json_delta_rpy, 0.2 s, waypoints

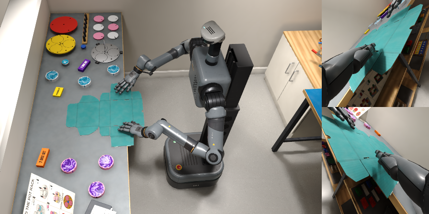R 499 -194 854, 13 15 -98, 83 53 19, 26, tips 58 103 74, 33 141 98, 6 149 104, -22 144 97. L 485 164 837, 17 -11 -98, -80 56 -20, 25, tips 58 -103 74, 33 -142 97, 6 -146 108, -22 -143 97. Base. Camera 523 1170 2408, -11 -61 -79, -99 11 5

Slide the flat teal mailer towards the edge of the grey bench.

{"right": {"position": {"x": 13.1, "y": -4.4, "z": 38.5}, "rotation": {"roll": 11.3, "pitch": 9.3, "yaw": -3.6}, "grip": 0.28, "thumb": {"thumb_x": -0.2, "thumb_y": 0.1, "thumb_z": 0.0}, "index": {"index_x": 0.0, "index_y": 1.2, "index_z": -1.2}, "middle": {"middle_x": 0.0, "middle_y": 1.0, "middle_z": 0.0}, "ring": {"ring_x": -0.2, "ring_y": -0.2, "ring_z": 0.2}}, "left": {"position": {"x": -22.3, "y": -21.0, "z": 6.0}, "rotation": {"roll": -0.9, "pitch": -1.1, "yaw": 1.0}, "grip": 0.27, "thumb": {"thumb_x": -0.2, "thumb_y": -0.1, "thumb_z": 0.0}, "index": {"index_x": 0.0, "index_y": -0.5, "index_z": -0.8}, "middle": {"middle_x": 0.0, "middle_y": -5.0, "middle_z": -4.0}, "ring": {"ring_x": 0.0, "ring_y": -0.3, "ring_z": -0.6}}}
